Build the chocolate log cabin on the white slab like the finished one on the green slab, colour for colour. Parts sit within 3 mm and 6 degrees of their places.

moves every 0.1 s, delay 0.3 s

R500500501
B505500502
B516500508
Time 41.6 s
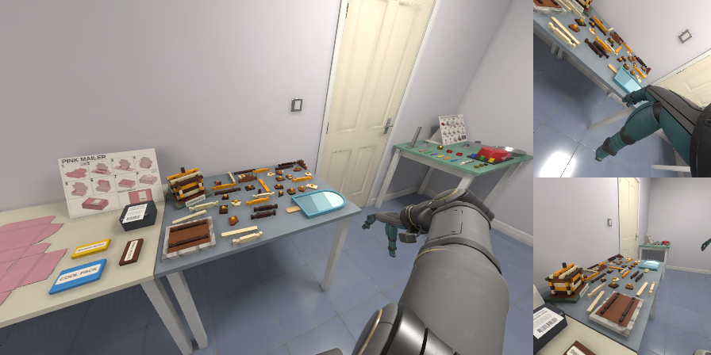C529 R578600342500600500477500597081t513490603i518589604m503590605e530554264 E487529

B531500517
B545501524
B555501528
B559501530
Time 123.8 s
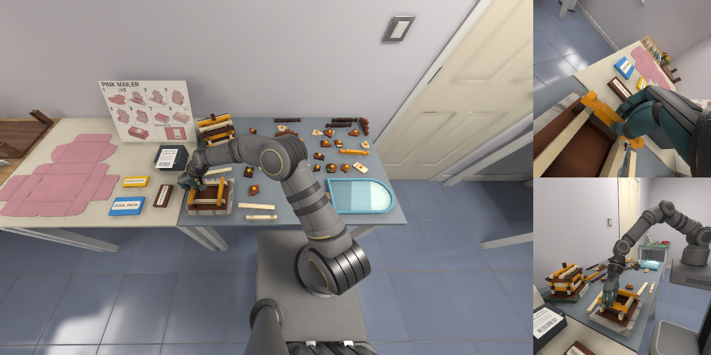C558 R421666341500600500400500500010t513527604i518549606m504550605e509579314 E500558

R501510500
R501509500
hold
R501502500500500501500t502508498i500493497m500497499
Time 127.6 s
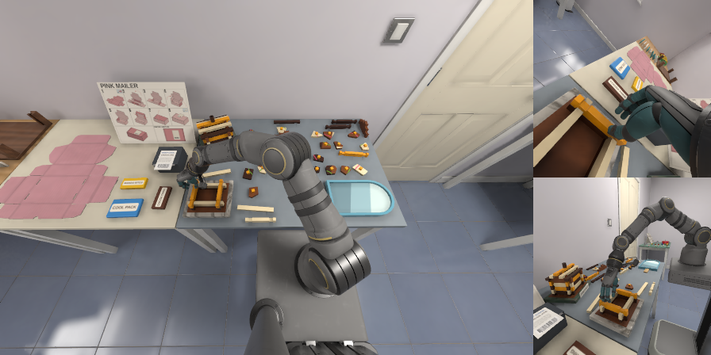C558 R422661342499600501400499501022t513522605i518556605m503557605e511576314 E500558

B558475500
B554476500
B548479500
B539483500
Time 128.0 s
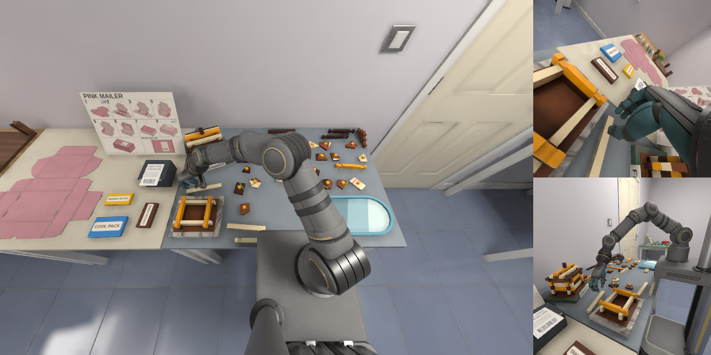C558 R422662341498600500400498501022t513522605i518556605m503557605e510576313 E500558

B527489500
B513494500
hold
hold
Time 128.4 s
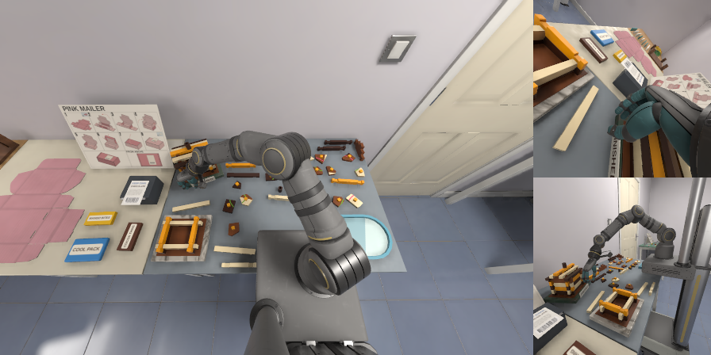C558 R422662341498600500400498501022t513522605i518556605m503557605e509576312 E500558

hold
hold
hold
hold
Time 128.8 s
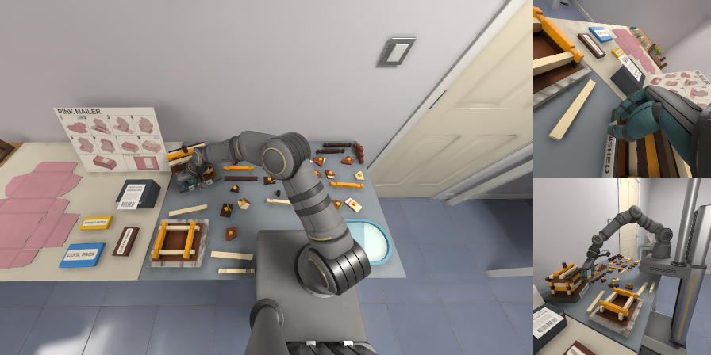C558 R422662341498600500400498501022t513522605i518556605m503557605e510576313 E500558

R512499505500503500500
R524500510500506501500
R533500514500508501500
R536500516500509501500
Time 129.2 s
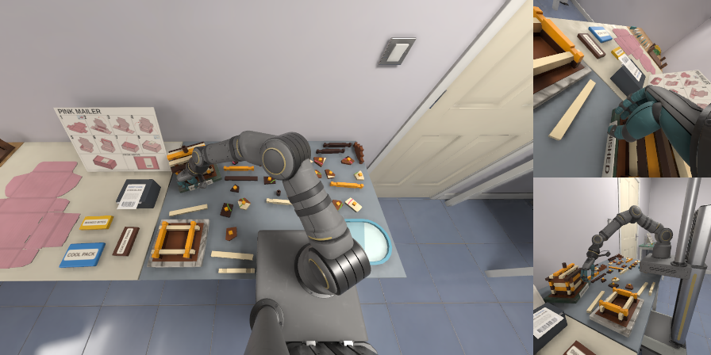C558 R422662341498600500400498501022t513522605i518556605m503557605e510576313 E500558

R539501517500510500500
R544501520500511500500
R552501523500512501500
R557501525500514501500
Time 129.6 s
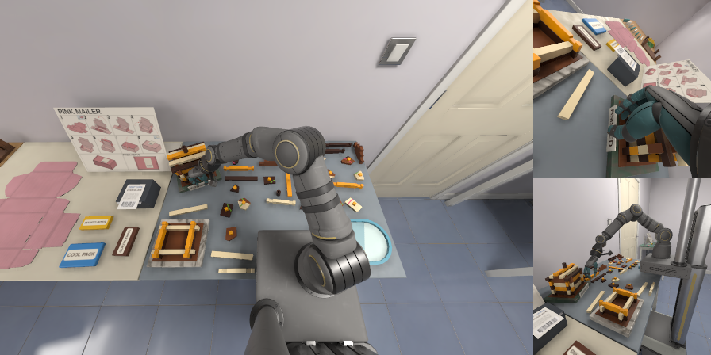C558 R433662346497600501401497511022t513522605i518556605m503557605e517573314 E500558

R560501527500515501500
R561501527500516501500
R561501527500515501500
R561502526500515501500
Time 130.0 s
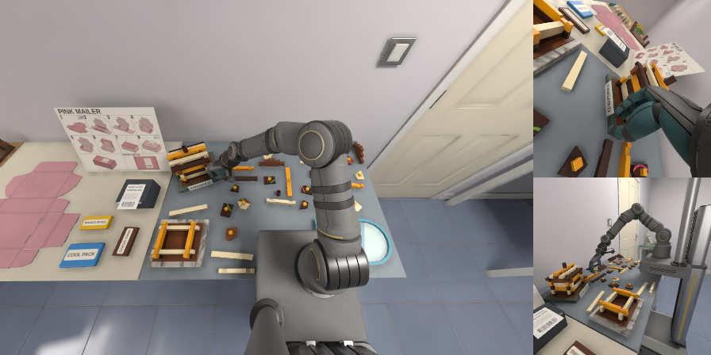C558 R451662354496600501404496527022t513522605i518556605m503557605e528569315 E500558

R561502526500515500500
R561502526500516500500
R561501527501516500500
R561502527501515501500
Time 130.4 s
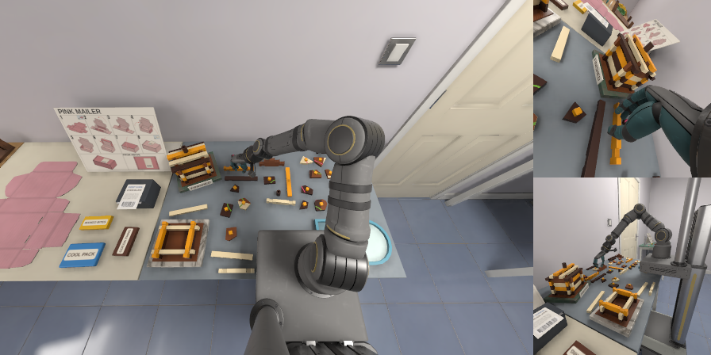C558 R472663364495600502411495544022t513522605i518556605m503557605e542567314 E500558

R560502527501515501500
R561502527500515501500
R560501527501516500500
R561501527501516500500
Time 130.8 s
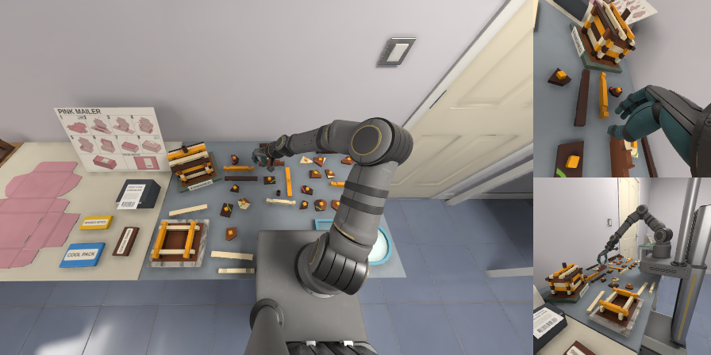C558 R494664374495600504421494561022t513522605i518556605m503557605e554567312 E500558

R560502526501515500500
R560502526501515501500
R560502526501515501500
R561502527501516501500
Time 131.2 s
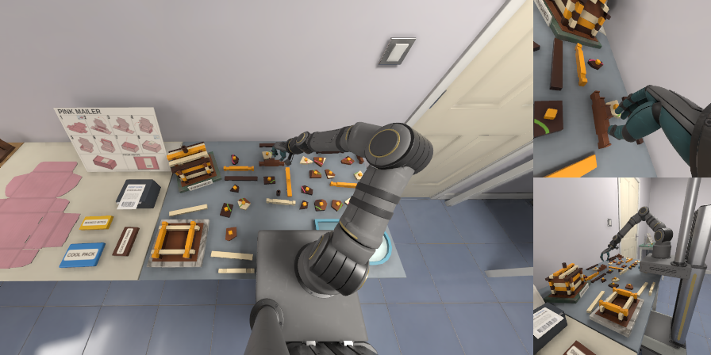C558 R516664383495600506434493575022t513522605i518556605m503557605e563569310 E500558

R560501527501516500500
R560501527501515500500
R560501527501515500500
R560502526501515500500
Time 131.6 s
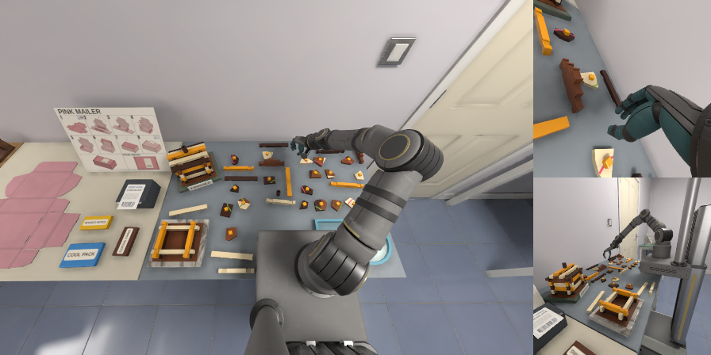C558 R537665393495600507449491586022t513522605i518556605m503557605e570572309 E500558

R560502526501516500500
R560501526501516500500e500516511
R560501527501516500500
R559502527502515500500
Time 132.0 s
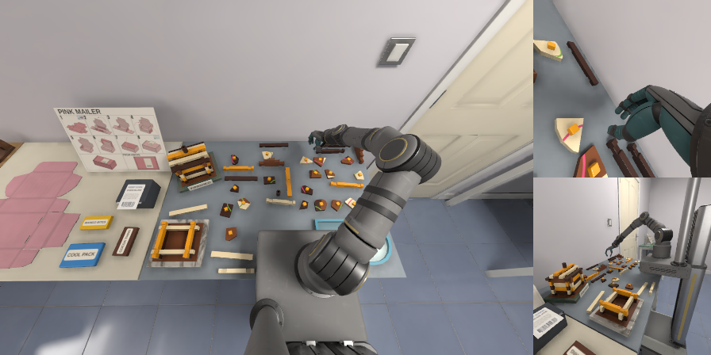C558 R559666403496600509466490594022t513522605i518556605m503557605e573577310 E500558

R558502526502515500500
R555505524502514500500
R544511520501512499500
R531518514501509499500
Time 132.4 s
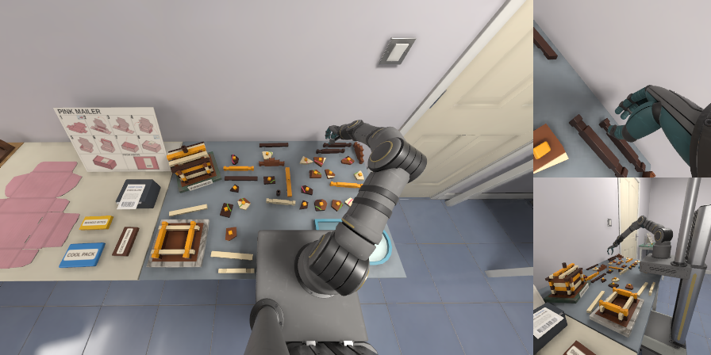C558 R580666412498599511485489598022t513522605i518556605m503557605e573583314 E500558

R516521508
R506519503
R501512501
R500505500
